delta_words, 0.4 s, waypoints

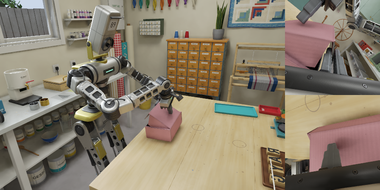R 147 494 986, 25 92 30, -41 38 -83, 0. L 80 498 1093, -44 5 -90, -82 -44 37, 6. Base. Camera 624, -1 37 93, 100 3 0

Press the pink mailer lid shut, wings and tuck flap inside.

R down 1 tipaway 0 open 1 L left 46 down 8 away 11 tipaway 2 ccw 7 tipright 15 open 22 B500500500
